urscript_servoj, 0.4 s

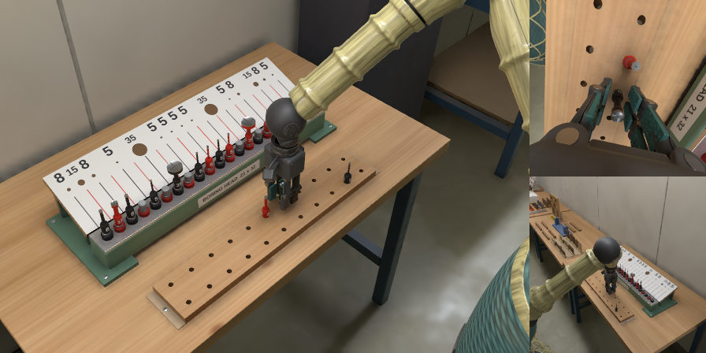R joints 138 31 25 114 -58 -48 -29, 675 -224 53, 1 0 -100, 97 -24 0, 30. Torso joints 525. Base. Camera 220 600 1043, 37 -61 -70, -85 -53 0
servoj([2.4108, 0.5377, 0.4401, 1.9977, -1.0091, -0.8362, -0.5024])
rq_move(186)
set_torso([0.525])
set_base([0.000, 0.000, 0.0000])

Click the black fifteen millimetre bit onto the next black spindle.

servoj([2.4019, 0.5340, 0.4348, 1.9977, -1.0156, -0.8242, -0.4989])
